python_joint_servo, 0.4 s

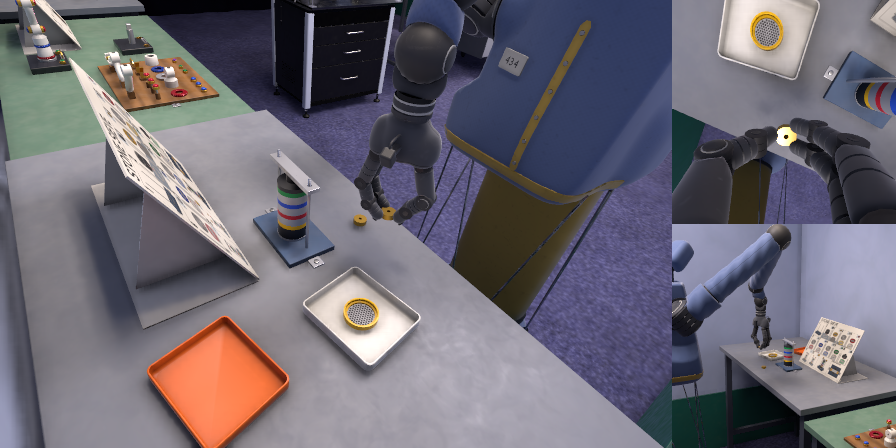R joints 132 9 -123 123 -47 22 -93, 560 63 933, -1 0 -100, 41 -91 0, 14, tips 0 -19 176, 15 17 177, -15 18 178. Torso joints 577. Base. Camera 968 431 1347, -47 -60 -65, -82 56 8
arm.servo_j([2.303, 0.152, -2.150, 2.154, -0.823, 0.389, -1.628])
arm.gripper.move(0.014)
arm.move_thumb(0.000, -0.019, 0.176)
arm.move_index(0.015, 0.017, 0.177)
arm.move_middle(-0.015, 0.018, 0.178)
torso.move(0.577)
base.move(0.000, 0.000, 0.000)

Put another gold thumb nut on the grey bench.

arm.servo_j([2.205, 0.096, -2.177, 2.175, -0.800, 0.259, -1.447])
arm.gripper.move(0.000)
arm.move_thumb(0.000, -0.004, 0.170)
arm.move_index(0.015, 0.005, 0.173)
arm.move_middle(-0.015, 0.006, 0.173)
